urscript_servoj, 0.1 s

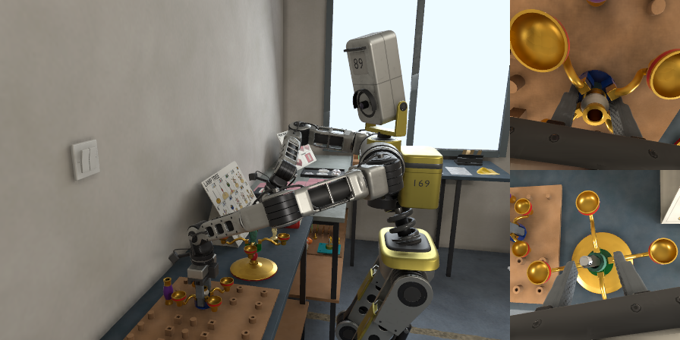R joints 98 8 -107 103 -117 71 -89, 452 53 186, 49 10 -87, 21 -98 1, 50. L joints 78 37 -106 58 95 -65 21, 545 308 29, 0 0 -100, -1 -100 0, 39. Torso joints 420. Base. Camera 126 1268 674, 25 -94 -24, -97 -25 -1
servoj([1.7143, 0.1359, -1.8659, 1.7953, -2.0365, 1.2428, -1.5553]) # right
rq_move(140) # right
servoj([1.3663, 0.6440, -1.8552, 1.0111, 1.6499, -1.1380, 0.3643]) # left
rq_move(164) # left
set_torso([0.420])
set_base([0.000, 0.000, 0.0000])

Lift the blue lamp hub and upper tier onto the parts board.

servoj([1.6939, 0.1281, -1.8813, 1.7673, -2.0563, 1.2226, -1.5616]) # right
servoj([1.3635, 0.6433, -1.8548, 1.0080, 1.6513, -1.1384, 0.3611]) # left
rq_move(186) # left
set_base([0.000, 0.000, -0.0001])
